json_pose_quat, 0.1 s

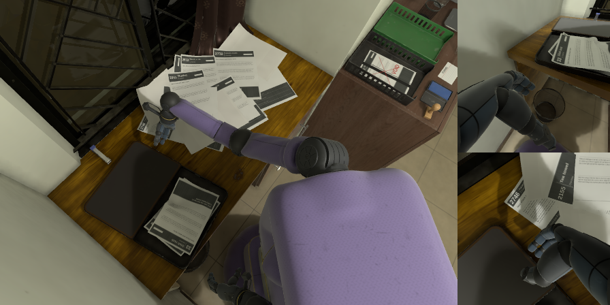R 515 -535 81, 45 68 -58, -22 -54 -81, 32, tips 17 16 106, 26 64 106, 7 64 106. L 309 -21 21, -15 -57 -81, -96 -10 25, 83, tips 17 11 104, 26 -92 107, 7 -92 107. Camera 364 -20 1124, -10 -39 -92, -99 13 6
{"right": {"position": [0.515, -0.535, 0.081], "rotation": [0.433, -0.863, 0.208, -0.157], "gripper": 0.032, "thumb": [0.017, 0.016, 0.106], "index": [0.026, 0.064, 0.106], "middle": [0.007, 0.064, 0.106]}, "left": {"position": [0.309, -0.021, 0.021], "rotation": [0.283, 0.731, -0.607, 0.131], "gripper": 0.083, "thumb": [0.017, 0.011, 0.104], "index": [0.026, -0.092, 0.107], "middle": [0.007, -0.092, 0.107]}}

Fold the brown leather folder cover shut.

{"right": {"position": [0.517, -0.535, 0.055], "rotation": [0.450, -0.842, 0.257, -0.152], "thumb": [0.016, 0.016, 0.106]}, "left": {"position": [0.309, -0.020, 0.021]}}
